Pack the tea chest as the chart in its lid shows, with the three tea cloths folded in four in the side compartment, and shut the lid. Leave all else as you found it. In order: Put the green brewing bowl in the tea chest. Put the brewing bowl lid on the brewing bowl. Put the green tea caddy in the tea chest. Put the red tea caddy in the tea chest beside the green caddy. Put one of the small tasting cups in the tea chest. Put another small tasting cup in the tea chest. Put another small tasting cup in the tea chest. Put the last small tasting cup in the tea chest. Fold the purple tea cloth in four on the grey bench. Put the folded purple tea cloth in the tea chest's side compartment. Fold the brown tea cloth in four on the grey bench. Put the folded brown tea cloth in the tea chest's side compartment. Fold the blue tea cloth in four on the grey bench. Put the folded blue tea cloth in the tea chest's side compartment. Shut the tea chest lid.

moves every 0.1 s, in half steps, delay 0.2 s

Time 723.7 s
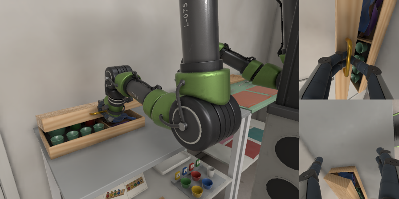C519 R543563480484597520538525411126t500425645i512574647m488574647e620538397 L452578429446551567532586461000t500504643i512496645m488496645e527539328

L513538487
L513534487
L511526490500500500500m500507497
L510514492t500489495i500507497
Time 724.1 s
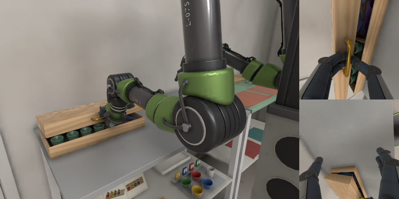C519 R543563480484597520538525411126t500425645i512574647m488574647e620538397 L453584427446551567532586461000t500504643i512496645m488496645e529539327

hold
hold
hold
Li500508496m500508496
L506504494i500509496
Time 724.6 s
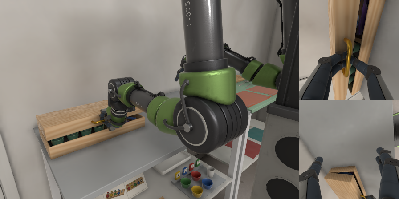C519 R543563480484597520538525411126t500425645i512574647m488574647e620538397 L454586427446550567532587461000t500504644i512496645m488496645e529538326

L506508494
L506512494i500508496
L506512494
L506514494
L505514496
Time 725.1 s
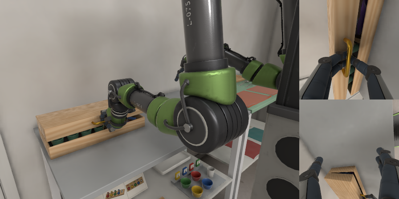C519 R543563480484597520538525411126t500425645i512574647m488574647e620538397 L454588427446550567532586461000t500504644i512496645m488496645e529538326

L505514496
L505514496
L505512496m500508497
L505514496
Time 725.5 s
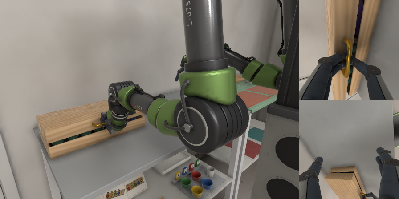C519 R543563480484597520538525411126t500425645i512574647m488574647e620538397 L454590426446550567532586461000t500503644i512496645m488496645e529538326

L505514496
L505514496
L505512496
L505512496
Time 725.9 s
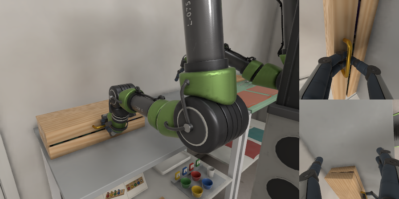C519 R543563480484597520538525411126t500425645i512574647m488574647e620538397 L454592426446550567532586461000t500503644i512496645m488497645e529538326

L505512496
L503512495
L503512495t500489494
L502494497
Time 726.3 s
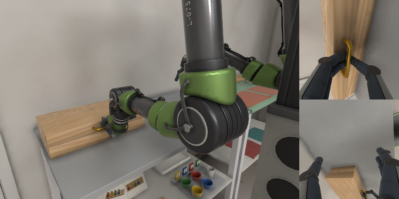C519 R543563480484597520538525411126t500425645i512574647m488574647e620538397 L455594426446550567532586461000t500503644i512496645m488497645e529538326

hold
hold
hold
hold
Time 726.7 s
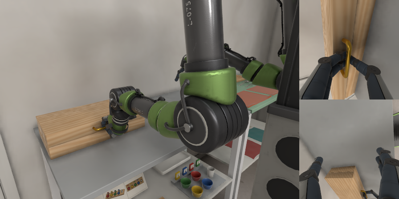C519 R543563480484597520538525411126t500425645i512574647m488574647e620538397 L455594426446551567532586461000t500502643i512496645m488496645e529538326

hold
L502494497
hold
hold
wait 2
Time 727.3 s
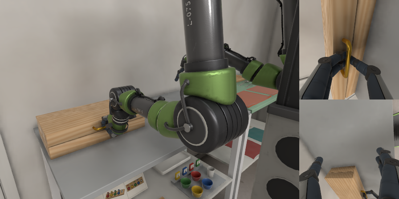C519 R543563480484597520538525411126t500425645i512574647m488574647e620538397 L455594426446551567532586461000t500502643i512496645m488496645e529538326

L502502497t500496498i500504499m500504498
Lt500503501i500499501m500499501
Lt500511502i500490501m500491501
Lt500515502i500487501m500486501
Lt500513501i500488501
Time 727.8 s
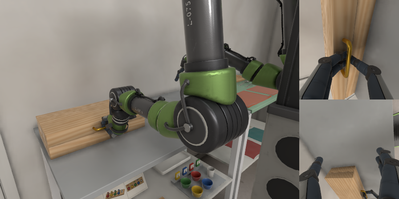C519 R543563480484597520538525411126t500425645i512574647m488574647e620538397 L455594426446551567532586461000t500505644i512495646m488496646e529538326

hold
hold
Li500498500
hold
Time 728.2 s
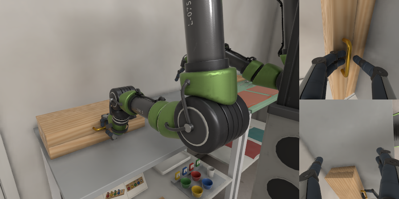C519 R543563480484597520538525411126t500425645i512574647m488574647e620538397 L455594426446551567532586461019t500519645i512483646m488483646e529538326

L503498499i500498500
hold
L504498498
L502498497
L503496495
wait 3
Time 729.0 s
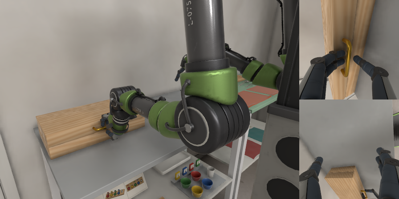C519 R543563480484597520538525411126t500425645i512574647m488574647e620538397 L455594426446551567532586461019t500519645i512482646m488482646e529538325

hold
hold
hold
L500502500
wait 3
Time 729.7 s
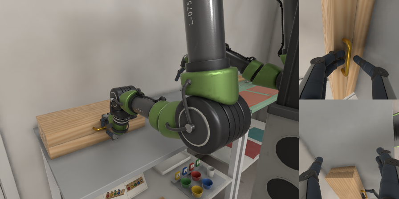C519 R543563480484597520538525411126t500425645i512574647m488574647e620538397 L455594425446551567532586461019t500519645i512482646m488482646e529538325

L505494492502498501500t500502500i500498500m500497500
L511490486t500511500i500490500m500489500
L516486479t500519500i500482500m500481500
L519482479t500525500i500475500m500475500
L517480478t500527500i500472500m500472500
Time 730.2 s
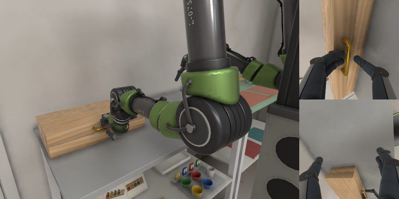C519 R543563480484597520538525411126t500425645i512574647m488574647e620538397 L456593425445550567532586461024t500521645i512480646m488480646e530538324

L517480478t500528500i500472500m500472500
L515480477t500528500i500475500m500471500
L515480477t500523499i500476499
L515480477t500514499
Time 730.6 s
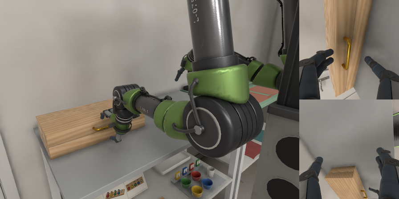C519 R543562479484597520538525411126t500425645i512574647m488574647e620538397 L458591421445550567532587462085t500552646i512450647m488450647e532537321

L514478478m500493499
L512478477t500502500
L511476479
L511476479
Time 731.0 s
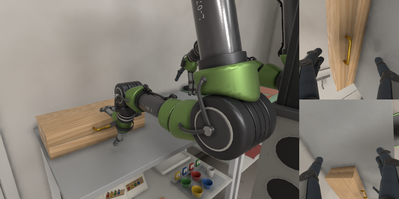C519 R543562480484597520538525411126t500425645i512574647m488574647e620538397 L461587418445550567532587461126t500574645i512426646m488429647e535535317

L511476479
L510476478
L510476478
L510476478
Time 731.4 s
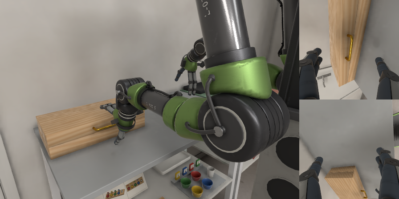C519 R543562479484597520538525411126t500425645i512574647m488574647e620538397 L463583414445550567532587462126t500575645i512426646m488426646e538533313

L510476478
L510476478
L507476478499500502500
L507474478
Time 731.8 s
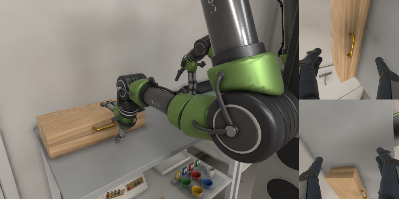C519 R543562479484597520538525411126t500425645i512574647m488574647e620538397 L464580410445550567532587462126t500575645i512426646m488426646e541532311

L507474478
L507474478
L504474479
L504476479
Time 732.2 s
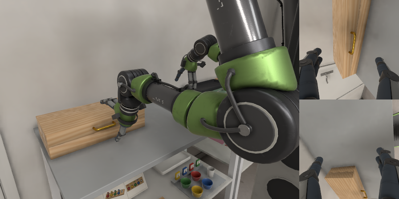C519 R543562479484597520538525411126t500425645i512574647m488574647e620538397 L465576407445550567531587461126t500575645i512426646m488426646e544530309

L504476479
L504476479
L504474479
L505474477
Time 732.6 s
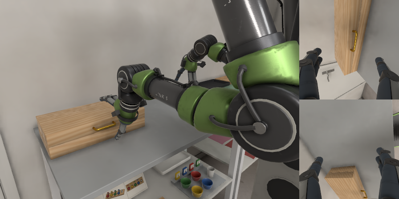C519 R543562479484597520538525411126t500425645i512574647m488574647e620538397 L466572404445550567531587461126t500575645i512426646m488426646e546529308

L505474477
L504474479
L504474479
L504474479
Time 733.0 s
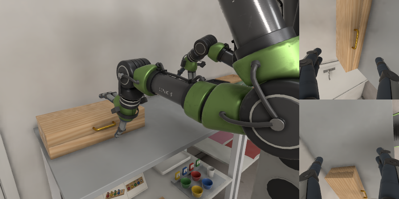C519 R543562479484597520538525411126t500425645i512574647m488574647e620538397 L466568401445550567531587461126t500575645i512426646m488426646e550527307

L504476479
hold
L501490491
hold
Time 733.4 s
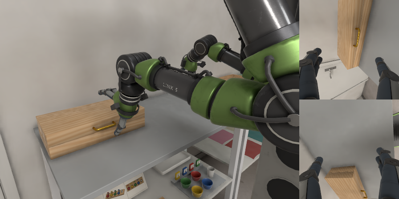C519 R543562479484597520538525411126t500425645i512574647m488574647e620538397 L467564397445550567531587461126t500575645i512426646m488426646e555525307

hold
L500500500
hold
hold
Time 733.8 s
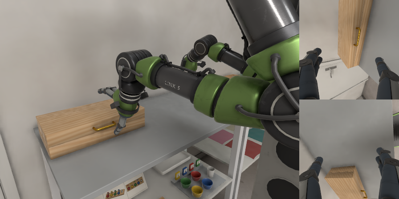C519 R543562479484597520538525411126t500425645i512574647m488574647e620538397 L467563396445550567531587461126t500575645i512426646m488426646e555525307

hold
hold
hold
hold
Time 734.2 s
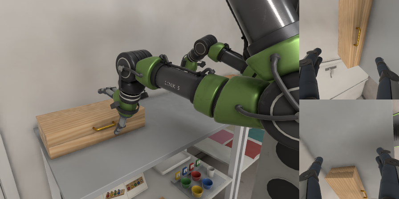C519 R543562479484597520538525411126t500425645i512574647m488574647e620538397 L467563396445550567531587461126t500575645i512426646m488426646e555525307

hold
hold
hold
hold
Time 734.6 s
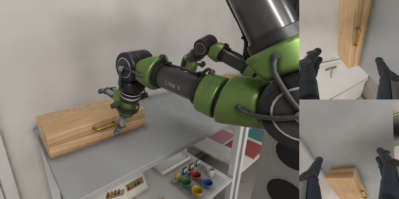C519 R543562479484597520538525411126t500425645i512574647m488574647e620538397 L467563396445550567531587461126t500575645i512426646m488426646e555525307

done
